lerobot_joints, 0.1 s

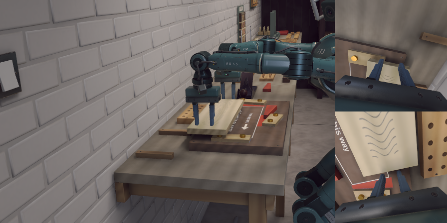R joints 95 7 -88 72 -86 94 -24, 500 18 76, 0 0 -100, 100 -1 0, 32. L joints 117 60 -117 70 104 -92 -84, 504 471 104, -1 -1 -100, 100 -1 -1, 41. Torso joints 254. Base. Camera 186 1796 523, 31 -91 -27, -95 -30 -6
{"right_j1.pos": 95.5, "right_j2.pos": 7.0, "right_j3.pos": -87.7, "right_j4.pos": 72.4, "right_j5.pos": -85.7, "right_j6.pos": 94.3, "right_j7.pos": -24.0, "right_grip.pos": 29, "left_j1.pos": 116.8, "left_j2.pos": 60.1, "left_j3.pos": -116.5, "left_j4.pos": 69.9, "left_j5.pos": 103.6, "left_j6.pos": -92.1, "left_j7.pos": -83.6, "left_grip.pos": 37, "t1.pos": 253.8, "forward.pos": 0.0, "left.pos": 0.0, "turn_left.pos": 0.0}

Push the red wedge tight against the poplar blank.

{"right_j1.pos": 95.4, "right_j2.pos": 7.0, "right_j3.pos": -87.8, "right_j4.pos": 72.4, "right_j5.pos": -85.8, "right_j6.pos": 94.2, "right_j7.pos": -24.0, "right_grip.pos": 29, "left_j1.pos": 114.6, "left_j2.pos": 60.7, "left_j3.pos": -116.4, "left_j4.pos": 71.3, "left_j5.pos": 103.1, "left_j6.pos": -89.7, "left_j7.pos": -82.7, "left_grip.pos": 20, "t1.pos": 253.8, "forward.pos": 0.0, "left.pos": 0.0, "turn_left.pos": 0.0}
